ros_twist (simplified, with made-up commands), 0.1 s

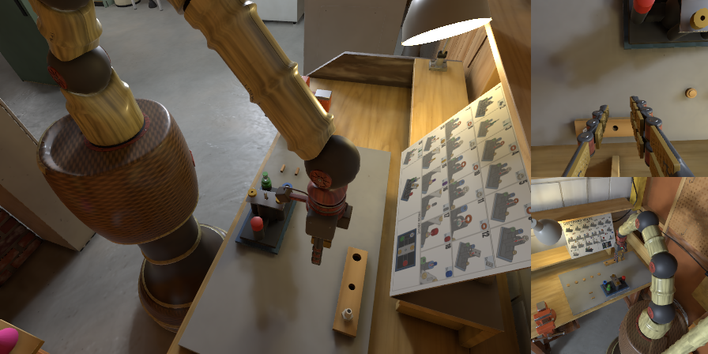R 419 -504 924, -1 1 -100, 64 77 1, 35. Base. Camera 244 -775 1522, 17 65 -74, 94 -34 -8

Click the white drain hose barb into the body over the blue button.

twist: {linear: {x: 0.022, y: -0.225, z: -0.070}, angular: {x: 0.00, y: 0.00, z: 0.00}}
gripper: {position: 0.035}
cmd_vel: {linear: {x: 0.000, y: 0.000}, angular: {z: 0.00}}
